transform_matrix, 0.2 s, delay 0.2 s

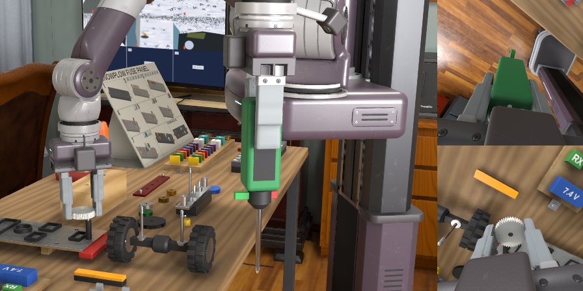R 430 129 116, 0 1 -100, 97 26 0, 40. L 197 461 314, 0 0 -100, 0 -100 0, 46. Base. Camera 361 1165 461, -15 -96 -22, -99 15 2
right matrix: -0.256 0.967 -0.003 0.430 0.967 0.256 0.005 0.129 0.006 -0.002 -1.000 0.116; gripper: 0.040
left matrix: 1.000 0.003 -0.002 0.197 0.003 -1.000 -0.001 0.461 -0.002 0.001 -1.000 0.314; gripper: 0.046
base: 0.000 0.000 0.000

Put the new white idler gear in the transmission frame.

right matrix: -0.256 0.967 0.000 0.429 0.967 0.256 0.007 0.128 0.007 0.002 -1.000 0.117; gripper: 0.030
left matrix: 1.000 0.003 -0.002 0.197 0.003 -1.000 0.000 0.460 -0.002 0.000 -1.000 0.315; gripper: 0.036
base: -0.037 -0.050 -0.208
